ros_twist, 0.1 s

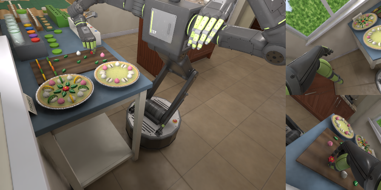R 371 -277 888, -1 2 -100, 12 99 2, 11, tips 15 27 125, 15 62 127, 6 43 74, -10 40 66, -22 39 59. L 296 307 1146, 0 0 -100, -100 0 0, 96, tips 15 12 123, 21 -106 124, 4 -106 125, -13 -107 122, -28 -104 102. Base. Camera 809 503 1339, -57 -47 -68, -69 72 8

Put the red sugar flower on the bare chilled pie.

right_twist: {linear: {x: 0.002, y: -0.001, z: 0.037}, angular: {x: 0.00, y: 0.00, z: 0.00}}
right_gripper: {position: 0.000}
right_thumb: {thumb_x: 0.000, thumb_y: 0.000, thumb_z: 0.000}
right_index: {index_x: 0.000, index_y: 0.000, index_z: 0.000}
right_middle: {middle_x: 0.000, middle_y: 0.000, middle_z: 0.000}
right_ring: {ring_x: 0.000, ring_y: 0.003, ring_z: -0.009}
right_little: {little_x: 0.000, little_y: 0.000, little_z: 0.000}
left_twist: {linear: {x: 0.004, y: -0.001, z: -0.001}, angular: {x: 0.00, y: 0.00, z: 0.00}}
left_gripper: {position: 0.096}
left_thumb: {thumb_x: 0.000, thumb_y: 0.000, thumb_z: 0.000}
left_index: {index_x: 0.000, index_y: 0.000, index_z: 0.000}
left_middle: {middle_x: 0.000, middle_y: 0.000, middle_z: 0.000}
left_ring: {ring_x: 0.000, ring_y: 0.000, ring_z: 0.000}
left_little: {little_x: 0.000, little_y: 0.000, little_z: 0.000}
cmd_vel: {linear: {x: 0.000, y: 0.000}, angular: {z: 0.00}}
